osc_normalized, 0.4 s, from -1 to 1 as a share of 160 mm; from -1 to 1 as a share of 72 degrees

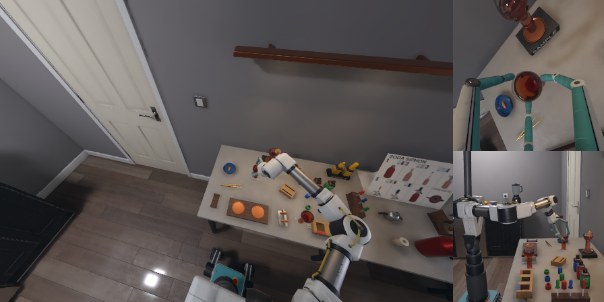R 701 7 106, 47 22 -85, -78 -35 -52, 63, tips 0 -42 200, 31 18 200, -31 18 200. Base. Camera 130 20 982, 58 21 -78, 34 -94 0

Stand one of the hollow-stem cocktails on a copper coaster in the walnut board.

[0.000, 0.000, 0.000, 0.000, 0.000, 0.000, 0.49, 0.000, 0.080, -0.012, -0.080, -0.044, -0.023, 0.076, -0.042, -0.023, 0.000, 0.000, 0.000]
